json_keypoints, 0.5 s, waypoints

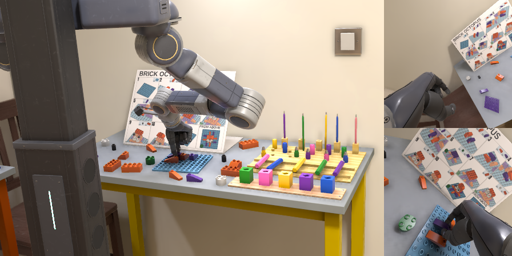R 435 -111 31, 0 0 -100, 100 -4 0, 4, tips 15 34 124, 16 59 126, 7 45 62, -10 43 55, -22 42 51. L 403 320 312, 0 -1 -100, -99 17 0, 14, tips 15 -26 124, 15 -68 126, 6 -44 74, -10 -40 66, -21 -39 60. Base. Camera -1179 -675 600, 92 29 -27, 28 -96 -7
{"right": {"points": [434.5, -110.5, 150.7, 422.7, -110.1, 30.7, 446.3, -110.9, 30.7], "thumb": [15.4, 33.5, 124.2], "index": [15.6, 59.1, 125.8], "middle": [6.6, 45.0, 62.2], "ring": [-10.3, 43.3, 55.5], "little": [-22.0, 42.1, 50.6]}, "left": {"points": [403.3, 320.3, 432.1, 386.2, 322.5, 312.1, 420.2, 316.8, 312.1], "thumb": [14.7, -26.2, 124.1], "index": [14.8, -67.6, 125.7], "middle": [6.3, -43.7, 73.9], "ring": [-9.7, -40.1, 66.0], "little": [-21.4, -38.8, 59.8]}, "base": [0.0, 0.0, 0.000]}

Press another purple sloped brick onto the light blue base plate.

{"right": {"points": [436.9, -109.4, 149.1, 426.7, -109.2, 29.1, 446.7, -110.1, 29.1], "thumb": [16.6, 43.9, 121.2], "index": [17.2, 47.9, 122.2], "middle": [6.6, 44.5, 62.9], "ring": [-10.5, 42.7, 55.6], "little": [-21.5, 42.1, 50.5]}, "left": {"points": [403.3, 320.4, 432.2, 386.2, 322.5, 312.2, 420.2, 316.8, 312.2], "thumb": [15.3, -26.5, 124.2], "index": [14.7, -67.2, 125.7], "middle": [6.1, -43.9, 73.7], "ring": [-9.8, -40.5, 65.2], "little": [-21.2, -38.8, 59.8]}, "base": [0.0, -0.1, 0.000]}
